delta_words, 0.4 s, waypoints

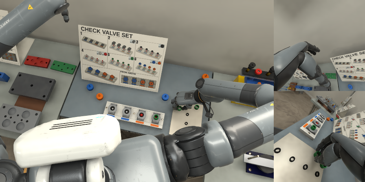R 214 988 366, 0 100 -1, -97 0 22, 14, tips 17 32 124, 25 64 125, 6 62 125, -13 40 61. L -242 526 563, 0 100 0, 21 0 -98, 96, tips 17 13 122, 29 -106 123, 6 -107 125, -18 -107 121. Camera 1032, 0 91 42, 100 0 0

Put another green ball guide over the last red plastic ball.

R left 67 up 26 near 13 tipaway 0 close 14t500510497i500494498m500495498r500501496 L right 0 tipaway 0
